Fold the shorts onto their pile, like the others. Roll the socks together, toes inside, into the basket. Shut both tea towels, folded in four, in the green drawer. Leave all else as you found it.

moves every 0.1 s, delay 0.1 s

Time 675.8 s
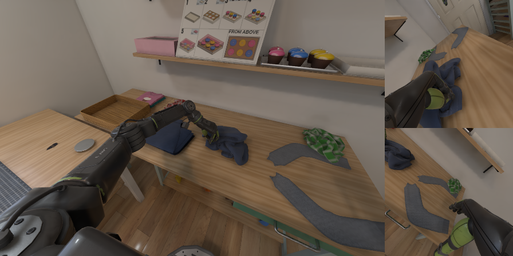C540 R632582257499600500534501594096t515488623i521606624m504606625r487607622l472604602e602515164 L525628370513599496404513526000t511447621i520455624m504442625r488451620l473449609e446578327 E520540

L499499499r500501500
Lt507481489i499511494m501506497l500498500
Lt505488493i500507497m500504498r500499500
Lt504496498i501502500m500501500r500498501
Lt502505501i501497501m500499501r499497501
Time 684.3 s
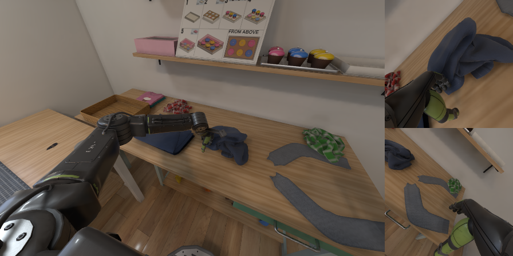C540 R632582257499600500534501594096t515488623i521606624m504606625r487607622l472604602e602515165 L518633363493599485450483415054t515487625i522418625m504418625r487419621l473418610e436570327 E520540

L489500488499500499500i499501501m500501500
L489501488499500499500i499502501
L489501488499500499500i499503500
L488501488499500499500m500502500
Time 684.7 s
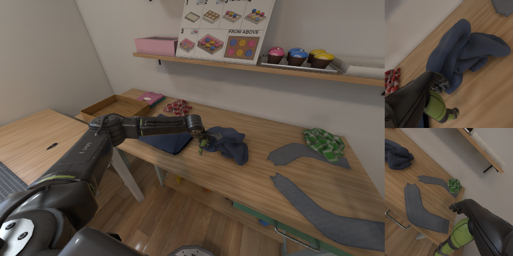C540 R632582257499600500534501594096t515488623i521606624m504606625r487607622l472604602e602515165 L515633359494599485449484415054t515487625i521418626m504418626r487419621l473418610e432570326 E520540

L488501488499500499500
L489500489499500499500
L489500489499500499500i500502500m500502500
L489501488499500499500
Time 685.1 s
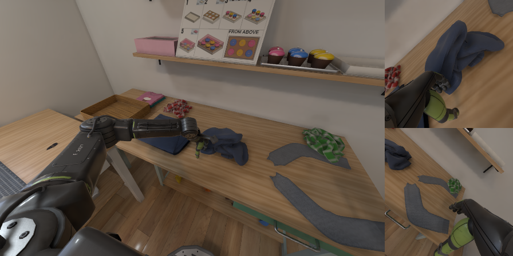C540 R632582257499600500534501594096t515488623i521606624m504606625r487607622l472604602e602515165 L511633355496599484449484415053t515487625i521419626m504419625r487419621l473418610e426571325 E520540

L489501488499500499500
L490500488499500499500i500502499m500501499
L489500488499500499500
L489501489499500499500
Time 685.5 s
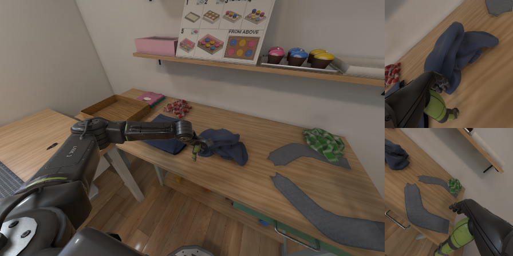C540 R632582257499600500534501594096t515488623i521606624m504606625r487607622l472604602e602515165 L508633350498599484449485415052t515487625i521420625m504420625r487419621l473418610e421571323 E520540

L489501489500499498500
L492500491m500500501
L496500495499500500500i501502500
hold
